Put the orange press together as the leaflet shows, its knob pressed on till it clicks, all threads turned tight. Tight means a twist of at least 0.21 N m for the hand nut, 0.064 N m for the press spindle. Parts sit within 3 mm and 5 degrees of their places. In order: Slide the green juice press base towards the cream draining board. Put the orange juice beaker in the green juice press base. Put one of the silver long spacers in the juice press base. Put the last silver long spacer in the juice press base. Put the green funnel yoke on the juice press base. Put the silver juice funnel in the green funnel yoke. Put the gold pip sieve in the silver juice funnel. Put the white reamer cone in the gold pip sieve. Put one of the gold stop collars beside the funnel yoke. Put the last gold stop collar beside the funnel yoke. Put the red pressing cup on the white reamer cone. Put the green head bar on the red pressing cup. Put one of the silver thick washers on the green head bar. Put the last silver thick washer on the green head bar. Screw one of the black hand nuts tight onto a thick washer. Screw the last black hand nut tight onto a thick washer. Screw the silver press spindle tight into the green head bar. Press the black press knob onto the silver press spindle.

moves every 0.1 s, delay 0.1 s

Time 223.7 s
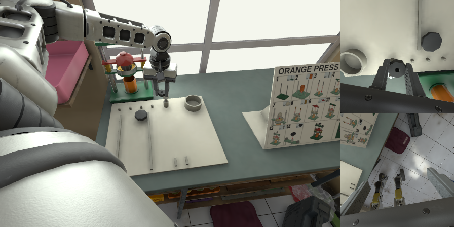C548 R614538284500600500575500434110e604496214 L488605373500600501401500514029e429528340 E541548

L473467513500482501500
L472466514500481501500
L471466515500481500500
L470466517500482500500
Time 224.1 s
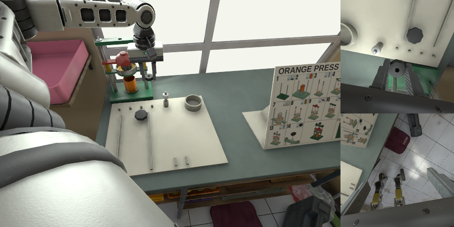C548 R614538284500600500575500434110e604496214 L476590378500600500401500486029e420525335 E541548

L469465519500482501500
L469466519500482500500
L468469520500482500500
L466472520500482501500
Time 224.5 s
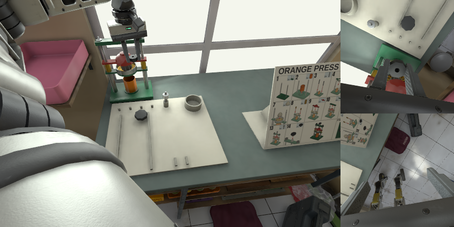C548 R614538284500600500575500434110e604496214 L462575386501600500409501459029e415525332 E541548

L467475521500482501500
L467478521500482500500
L466481521500482500500
L464485521501481501500e506490503
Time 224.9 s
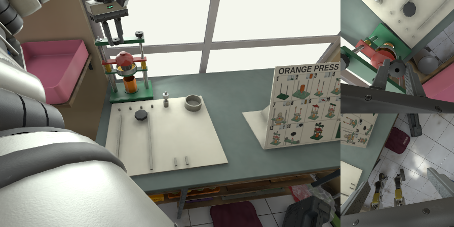C548 R614538284500600500575500434110e604496214 L448565396501600500424500436029e415523332 E541548

L465488522501482501500
L466491521500483500500
L469495519500485501500
L476497515501488501500
